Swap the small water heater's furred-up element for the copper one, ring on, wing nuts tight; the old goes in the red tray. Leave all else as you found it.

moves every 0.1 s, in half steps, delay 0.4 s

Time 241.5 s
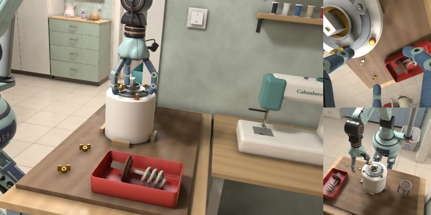C521 R481562464500600500533500406100t500446647i552530647m448530647e400480484

R424504480500398500500t500505500i490494500m510494500
R428518481500398502500t500510500i490494500m510494500
R435538480500398502500t500511500i489494500m510494500
R450562483500404502500t500512500i489494500m511494500
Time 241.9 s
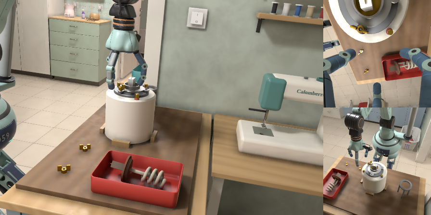C521 R472559462500600500569500428087t500450647i546526647m454526647e391474485

R464586484500410502500t500512500i489494500m511494500
R478600487500418502500t500512500i489494500m511494500
R488602489500430500500t500505499i493496498m507496498
R491604492500440500500t500501500i498499500m502499500
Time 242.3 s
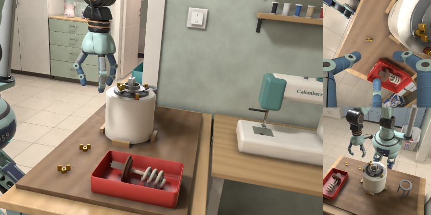C521 R456563458501600500600499496063t500460647i535520647m465520647e381469487

R493598494500452500500t500506498i492496497m508495497
R495584497500468500500t500518493i479488489m521488489
R496562497498484500500t500502500i499500500m501500500
R500534500t500508497i489494495m511494495
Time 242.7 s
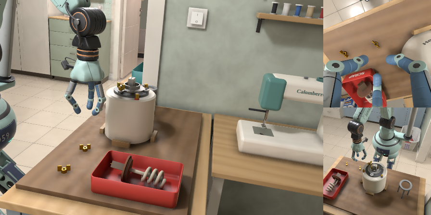C521 R450584455500600501584500555037t500474646i523513647m477513647e386472484

R500512500t500492504i511506506m489506506
hold
hold
R500522502
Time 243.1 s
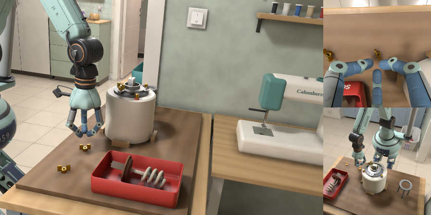C521 R449602454500600500567500574009t500485642i509506641m490506641e395478480

R499544504500502500500
R501546504
R501538504
R500522502
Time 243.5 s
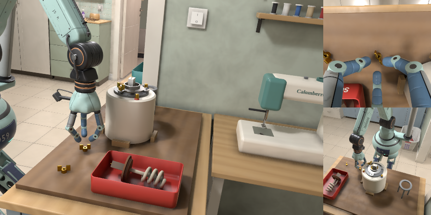C521 R449604454500600500567500574028t500477646i519511646m481511646e396478479

hold
hold
Rt500505500i495497500m505497500
Rt500511500i490494500m510494500
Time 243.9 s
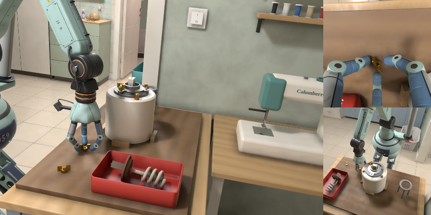C521 R450613454500600500568500574030t500477646i520512647m480512646e401482477

Rt500511500m510494500
Rt500501500i496498499m502499499
R501504496500500500500t500504498i490494496m506497497
Rt500506497i488493494m508495495
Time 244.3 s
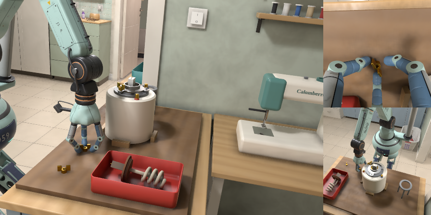C521 R449613455500600500568500574028t500479646i520511647m481511647e402483477

hold
hold
Ri491495496m508498497
hold
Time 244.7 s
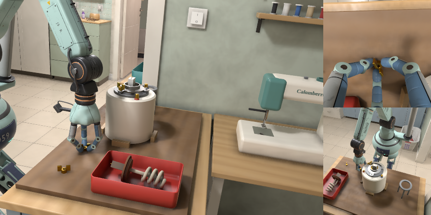C521 R449613455500600500568500574013t500486646i514508646m488507645e402483477

hold
R502478500
R504452499
R513426497500496500500
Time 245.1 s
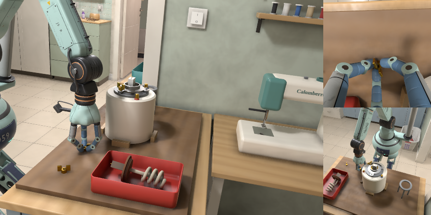C521 R449613455500600500568500574010t500487646i513508646m489505645e402483477

R526410493500490500500
R541404490500486500500
R551406488500484500500
R558408488500482500500
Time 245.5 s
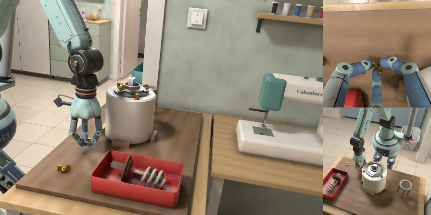C521 R450606454500600500567500574010t500488646i513508646m489506646e399480478

R558410488500482500500
R559408492500482500500
R559412500500482500500
R563422523500484500500
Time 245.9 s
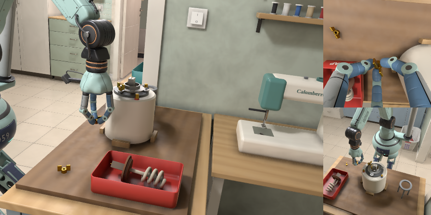C521 R459585452500600500559500581010t500488646i513508646m489506646e393476481

R564436548500486500500
R558460573
R551480590500496500500
R545492599
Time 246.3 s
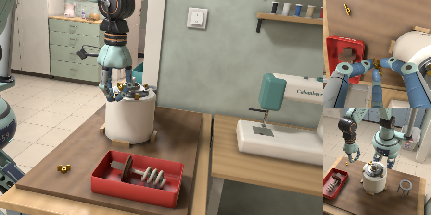C521 R472566451500600500547500588010t500488646i513508646m489506646e395477481

R542498603
R535506589
R528514571i490495495m508499496
R517526544
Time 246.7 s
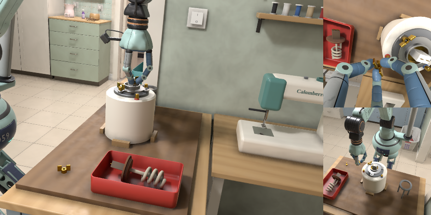C521 R484557468500600500542500591010t500488646i513508646m489506646e400480485

R508536522
R503526507
hold
hold
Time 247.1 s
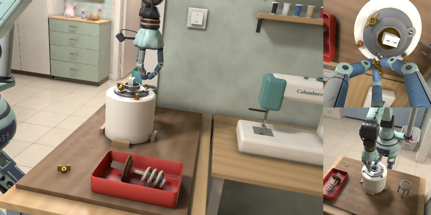C521 R492559486500600500542501591010t500488646i513508646m489506645e406484491

hold
R500506498
R500514498
R498518498
R498516498500504500500
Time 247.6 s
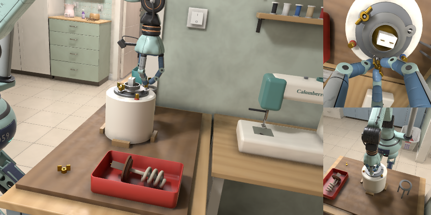C521 R492564487500600500542500591010t500488646i513508646m489506645e408485492

R500510500500524500500
R500502500500540500500
R500500500500530500500
hold
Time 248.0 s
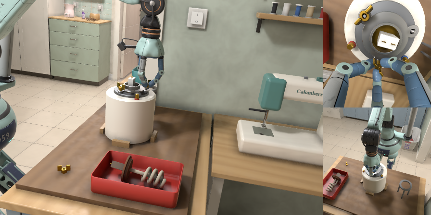C521 R492566487500600500542500591010t500488646i513508646m489506645e408485492

hold
Rt500503499i492496496m506498498
Rt500501500i497499499m502499500
Rt500499500i501501500m499501500
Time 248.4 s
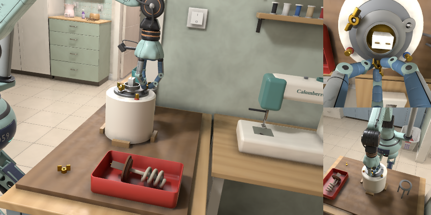C521 R492567487500600500560500580010t500488646i513508646m490507645e408485491

Rt500497500i503502500m497502500
Rt500495500i504502500m496503500
Rt500489500i507504499m491505500
Rt500488500i505503500m493504501
Rt500493500m494503501
R500496500t500499501
R500478500
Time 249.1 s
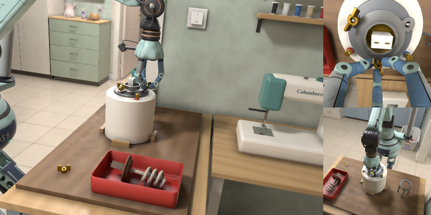C521 R492567487500600500560500580016t500485646i516509647m487508646e408485491

R500460500t500494500i506504500m493504500
R505458505500502500500t500481500i517510500m483510500
R514468511t500470500i526515500m474515500
R521482517500504500500t500470500i527515500m473515500
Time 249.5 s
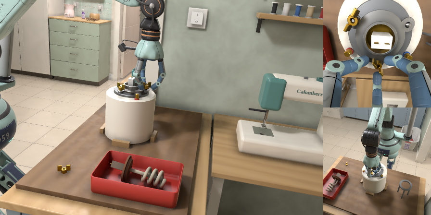C521 R492567487500600500560500580032t500475646i521512647m480512646e408485491

R524494521500506500500
R526498522500506500500
R526502522500506500500
R523512519
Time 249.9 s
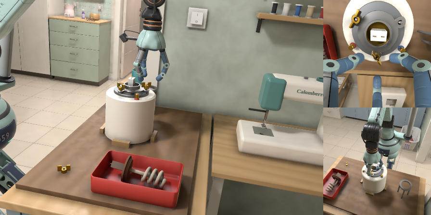C521 R494559488500600500561500579063t500459647i534520647m467520647e408485492

R518522514500504500500
R509528506
R504530503
R500518500
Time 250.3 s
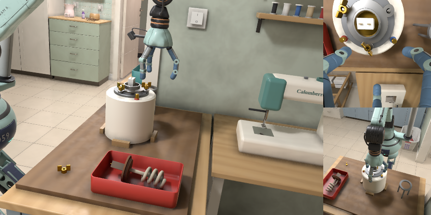C521 R499558492500600500564500577104t500440647i552530647m448530647e413490494

hold
hold
R500500500
R498502502
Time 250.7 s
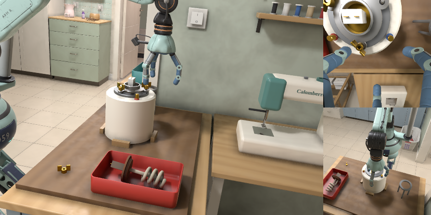C521 R502564494500600500566500575104t500439647i552530647m448530647e416492494

R487502503
R477502512500500498500
R481500531
R496500550
R520502551t500501500
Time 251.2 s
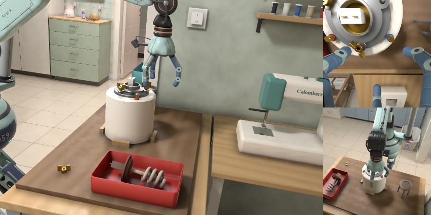C521 R501565494500600500566500575104t500439647i552530647m448530647e416492494

R539502537
R545502501t500506500
R535502469t500506500
R509500449
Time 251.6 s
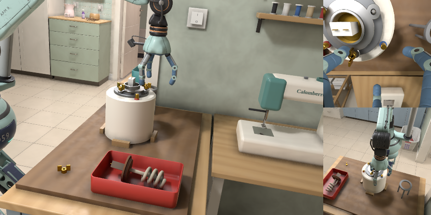C521 R498565500501600500565500576106t500436646i552530647m448530647e413489497

R483500445
R462500466t500498500
R454500495t500495500
R466500528t500494500
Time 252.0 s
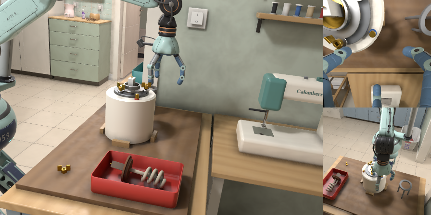C521 R506565501500600500566500575103t500441646i552530647m448530647e420497497

R485500552t500493500
R515500556t500496500
R537502540
R545502509t500504501
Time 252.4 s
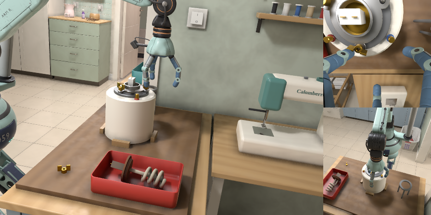C521 R500565494501600500565499576101t500445647i552530647m448530647e414490494

R537502477t500506501
R514502454t500506501
R489500445t500503500
R465500462
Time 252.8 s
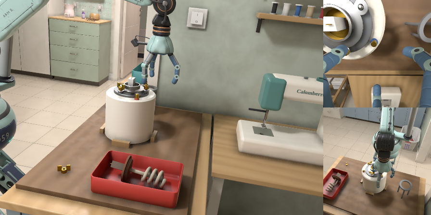C521 R502565504500600500566500576108t500433646i552530647m448530647e416493498

R453500488
R463500523t500495500
R482500549t500494499
R509500555
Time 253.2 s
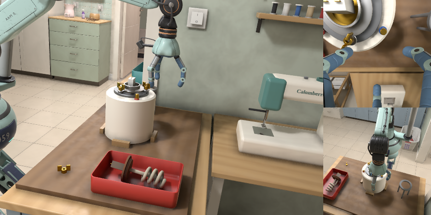C521 R505566496500600500566500575102t500444647i552530647m448530647e419496495

R533500546
R543500517
R542502484t500506501
R522502455t500506501
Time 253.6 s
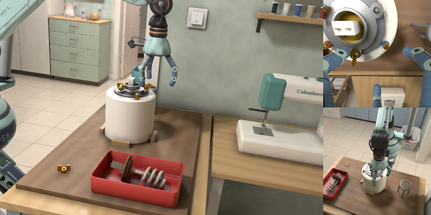C521 R498566499501600500565499576106t500438647i552530647m448530647e413489496

R495500444t500504501
R468498457
R453498480
R458500516t500495500
